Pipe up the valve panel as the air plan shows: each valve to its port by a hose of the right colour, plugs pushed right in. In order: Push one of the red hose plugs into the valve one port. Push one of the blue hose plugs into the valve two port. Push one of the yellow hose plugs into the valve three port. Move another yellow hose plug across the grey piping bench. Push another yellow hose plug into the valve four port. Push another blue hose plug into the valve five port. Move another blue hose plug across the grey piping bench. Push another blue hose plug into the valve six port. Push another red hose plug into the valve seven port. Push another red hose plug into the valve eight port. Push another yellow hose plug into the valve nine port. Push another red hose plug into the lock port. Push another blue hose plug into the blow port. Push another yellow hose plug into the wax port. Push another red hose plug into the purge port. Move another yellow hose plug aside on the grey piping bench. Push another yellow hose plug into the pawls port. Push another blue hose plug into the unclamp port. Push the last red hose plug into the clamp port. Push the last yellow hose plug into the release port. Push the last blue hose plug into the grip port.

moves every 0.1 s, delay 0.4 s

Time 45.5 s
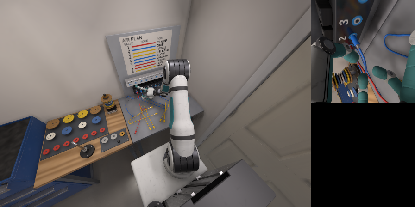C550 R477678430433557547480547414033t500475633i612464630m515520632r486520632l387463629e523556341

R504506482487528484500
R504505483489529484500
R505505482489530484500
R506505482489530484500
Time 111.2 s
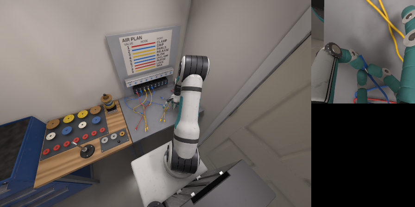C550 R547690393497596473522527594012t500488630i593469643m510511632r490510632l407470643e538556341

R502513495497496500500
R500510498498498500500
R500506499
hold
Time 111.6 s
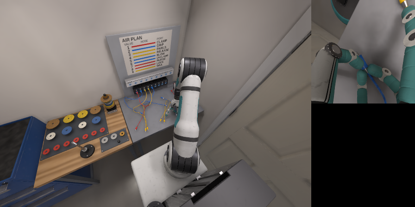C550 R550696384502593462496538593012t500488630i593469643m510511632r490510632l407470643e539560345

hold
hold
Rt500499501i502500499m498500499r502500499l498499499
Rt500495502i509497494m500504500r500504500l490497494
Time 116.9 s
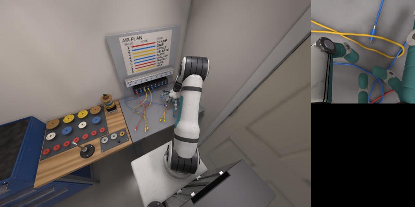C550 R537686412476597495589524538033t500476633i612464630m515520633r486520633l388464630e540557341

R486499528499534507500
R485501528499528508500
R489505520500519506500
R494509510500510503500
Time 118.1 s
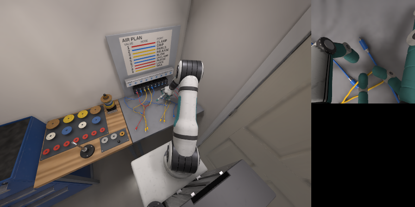C550 R527690435466592521579540453033t500476633i612464630m515520633r486520633l388464630e538564348

R493512506500501500500
R497510503
R499509500500501500500
R500506499
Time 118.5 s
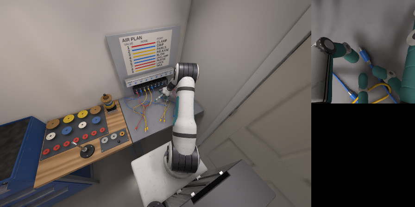C550 R523696439466592521578540452033t500476633i612464630m515520633r486520633l388464630e536568351

R500504499
R500501499
hold
hold
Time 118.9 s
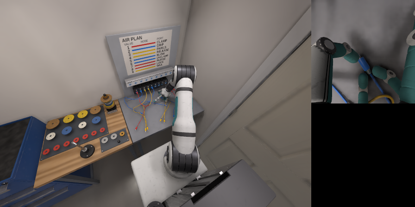C550 R521701440466592521577540451033t500476633i612464630m515520633r486520633l388464630e536573354

hold
hold
hold
Rr500501501
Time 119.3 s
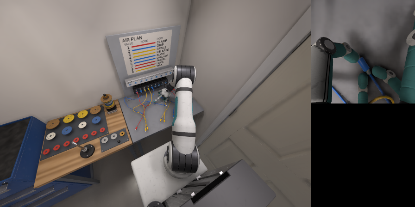C550 R522701440467592521577540451032t500476633i612464630m514519632r486519632l388464630e536573354

Rm500501501
hold
hold
Rt500503500i501499499m498498500r502498500
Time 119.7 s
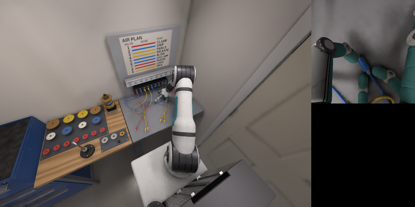C550 R521701441467592521577540451032t500476633i612464630m514519632r486519632l388464630e536573354

Rt500507500m496495500r504495500
Rt500509500m494493500r506493500
Rt500510500i501500499m494492500r506492500
Rt500502498i500501500m498498498r502498498l500500499
Rt500500497i497502503m498499497r502499497l503501502
Rt500499498i495502505l505502504
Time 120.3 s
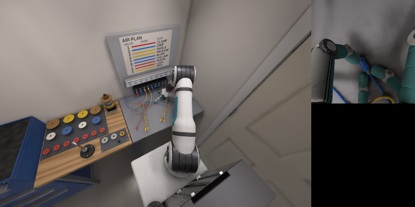C550 R521701440467592521577540451021t500482633i612463630m511515633r489515633l388464630e536573354

Ri495501504l504502503
R500499499i495501504l502501502
hold
Ri497501502l499499499
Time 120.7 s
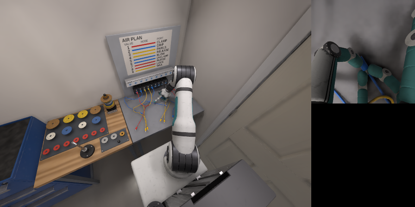C550 R521701440466592521577540451015t500485631i609465633m510512632r490512632l393465634e536573354

R500500499
hold
Ri497501502l499500499
R500499499i496501503
R500496499
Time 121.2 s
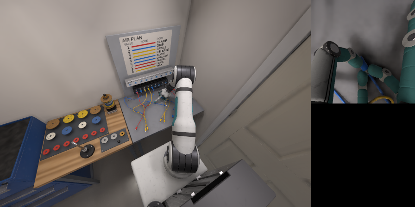C550 R521701440466592522577540451015t500485630i603466638m510512632r490512632l398467638e536573354

R500492499i498501501
R500489499i501500499
R500487499i501500499
R500484499i498501501
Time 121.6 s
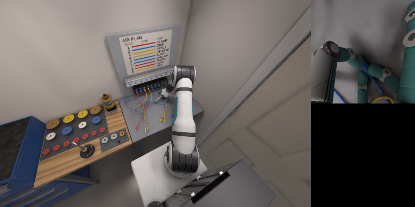C550 R521701440466592521577540451015t500485630i599468641m510512632r490512631l402468641e536573354

R500481499
R500481499i497501502
R500484499i497501501
R500491499
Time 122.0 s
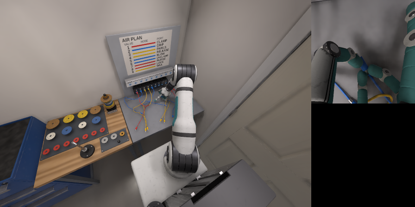C550 R521696440466592522577540451015t500485630i598468641m510512632r490512631l402468641e535569352

Ri498500501
hold
hold
hold
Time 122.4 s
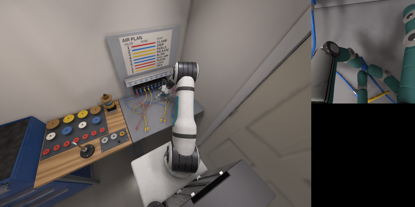C550 R521690440466592522577540451015t500485630i594470643m510512632r490512631l402468641e535566349

hold
hold
hold
hold
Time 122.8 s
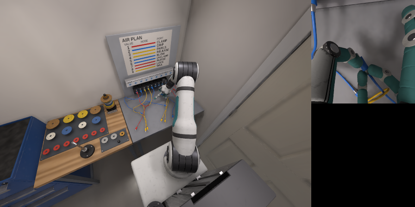C550 R521690440466592522577540451015t500485630i593469643m510512632r490512631l402468641e535566349

hold
hold
hold
hold
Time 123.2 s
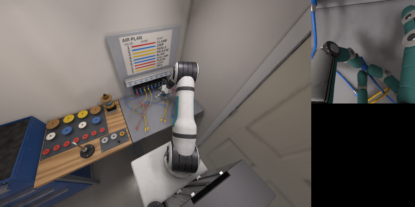C550 R521690440466592522577540451015t500485630i593469643m510512632r490512631l402468641e535566349

R500508499
R500517499
R500520499
R500519499
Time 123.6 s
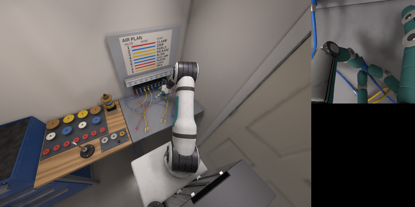C550 R521690440466592522577540451015t500485630i593469643m510512632r490512631l402468641e535566349

R500514498
R500509498
R500504499
Rt500501500m498499499r502499499
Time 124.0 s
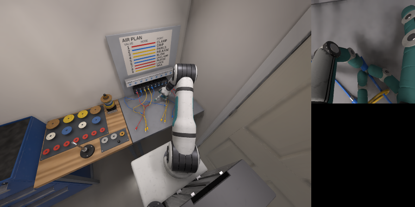C550 R521698440466592521577540451015t500485630i593469643m510512632r490512631l402468641e535571353

hold
hold
Rt500499500i502500499m498500499r502500499l497499498
Rt500495501i509497494m501503500r499503500l489497492
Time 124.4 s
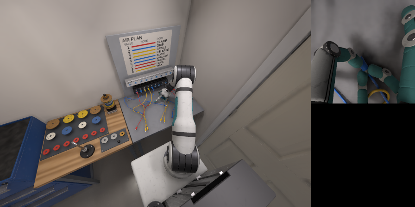C550 R521701440466592522577540451015t500485630i593469643m510512632r490512631l402468641e536572354

Rt500491502i513496491m503506501r497507501l491497493
Rt500491502i514495490m504507501r496507501l489496490
Ri512496490r497506501l492497493
Rr498503500l492497493
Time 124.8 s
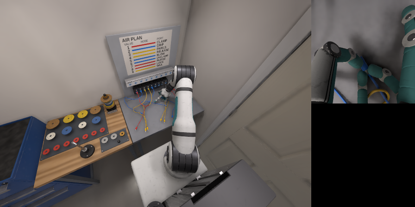C550 R521701440466592522577540451016t500484630i596469642m511513632r489513631l399467639e536572354

Rr499501500l494498494
Rl497499497
hold
Rl497499497
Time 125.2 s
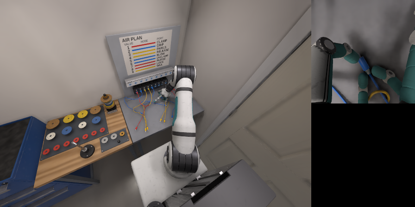C550 R521701440466592522577540451032t500476632i611464630m514519633r486520632l390464632e536572354

R500498499
R500496499
R500492499
R500487499
R503483495
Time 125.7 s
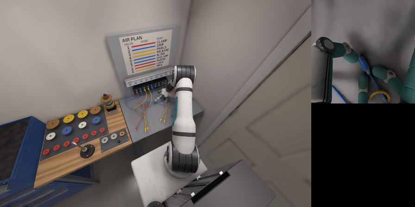C550 R521701440466592522577540451033t500475632i613463629m515520633r485520632l389464631e536572354

R509481490
R514482486
R515484485
R511489489
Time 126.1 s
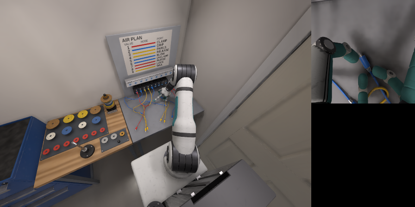C550 R522696440466592522577540451033t500475632i613463629m515520633r485520632l388463630e536569351

R505494495
hold
R500499499
hold
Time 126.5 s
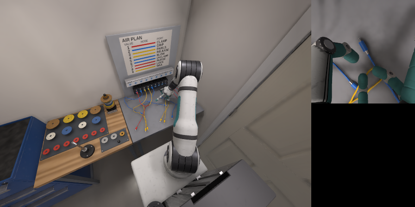C550 R527689435466592522577540451033t500475632i613463629m515520633r485520632l388463630e538562347

R498501501
R495506504
R491511507500501500500
R488515510500503500500
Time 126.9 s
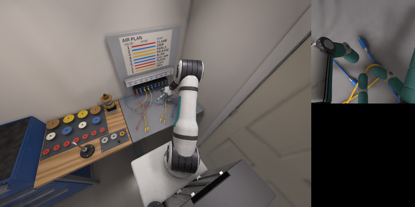C550 R527689434466592522577540451033t500475632i613463629m515520633r485520632l388463630e538562346

R488515511501504500500
R490513509501503500500
R494511505500502500500
R497510502
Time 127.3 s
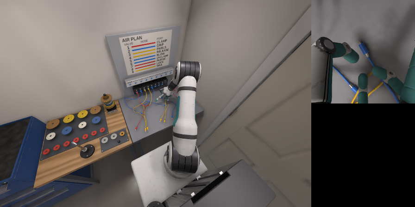C550 R524694438467592522576540449033t500475632i613463629m515520633r485520632l388463630e536567350

R499508500
R500504499
R500502499
hold
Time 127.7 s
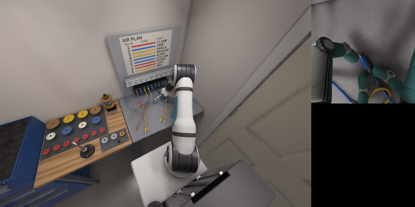C550 R521699441468592523575540446033t500475632i613463629m515520633r485520632l388463630e535570352

hold
Rt500503500m498498500r502498500l499500499
Rt500507500m496495500r504495500
Rt500510500m494492500r506493500
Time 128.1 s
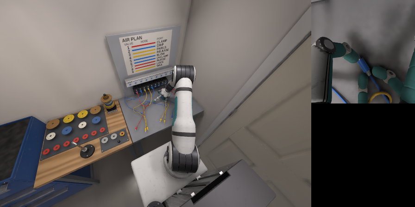C550 R521701441468592523575540447033t500475632i613463629m514519632r485519632l388463630e535572354

Rt500510500m494492500r507492500
Rt500501499i500500501m499499499r501499499l499500499
Rt500499498i497501503m499500498r501500498l502501502
Ri494502505l504501504
Rt500504499i494502505m497497499r503497499l505501504
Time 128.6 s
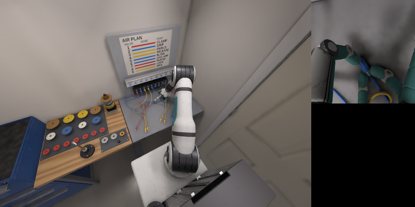C550 R521701441468592523575540447018t500484633i613463629m510514633r489514633l389464631e535572354

Ri494502505m497497499r503497499l505501504
Ri494502505l504501503
Ri494502505
Ri494502504
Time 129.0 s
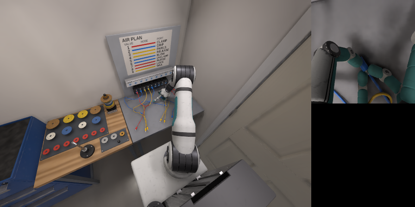C550 R521701441468592523575540447016t500485631i609464632m510513632r489513632l393465634e535572354

Ri494502504l502501502
R500500499i495502503l503501502
Ri495502503l501501501
Ri496502502
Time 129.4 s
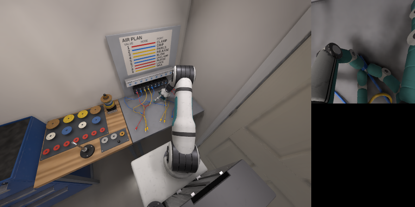C550 R521701441468592523574540447012t500488630i603466637m510511632r490511632l397466638e535572354

R500500499l497499498
hold
R500498499
R500495499
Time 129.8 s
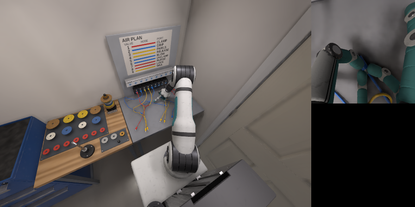C550 R521702441468592523574540447012t500488630i596469642m510511632r490511632l401468641e535573354

R500491499
R500489498
R500486498
R500483499
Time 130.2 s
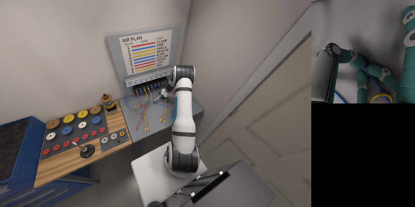C550 R521701441468592523575540447012t500488630i594470643m510511632r490511632l398467639e535572353

R500481500
R500481500
R500485499
hold
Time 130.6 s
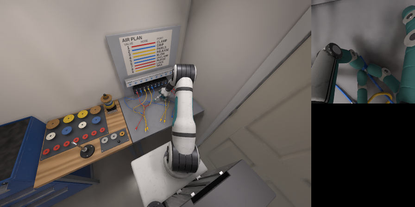C550 R521697441468592523574540447012t500488630i594470643m510511632r490511632l398467639e535570352

hold
hold
hold
hold
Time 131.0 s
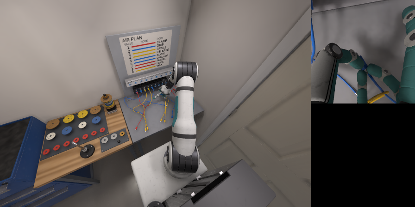C550 R521689441468592523574540447012t500488630i594470643m510511632r490511632l398467639e535565349

hold
hold
hold
hold
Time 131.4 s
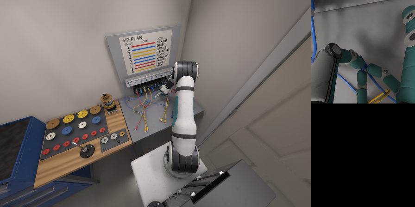C550 R521690441468592523575540447012t500488630i594470643m510511632r490511632l398467639e535566349

hold
hold
hold
R499494500500503503500m496498498r504498498
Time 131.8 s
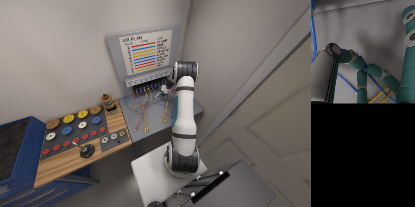C550 R521690441468592523575540447012t500488630i594470643m510511632r490511632l398467639e535566349

R497489501500506507500t500501499i498500501m496497497r504497497l501500500
R496485501498511513500i497501502l501500501
R495484502497515518500i496501502l501501501
R495485503497518521500l504501502
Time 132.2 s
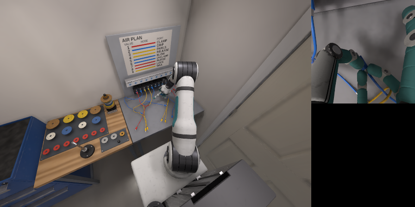C550 R521690441468592523575540447012t500488630i594470643m510511632r490511632l398467639e535566349

R494487502496518523500l502501501
R491492503496517523500t500501500l501500501
R489499503495517523500l504501502
R489506504495517523500l504501502
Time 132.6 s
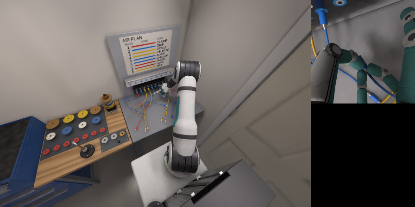C550 R519684442455585528556551435010t500489629i591470644m510510632r490510632l399467639e537564348

R491510506496516521500l502501501
R491508509497512516500l502501501
R491504512499507510500l503501501
R493501511501504505500
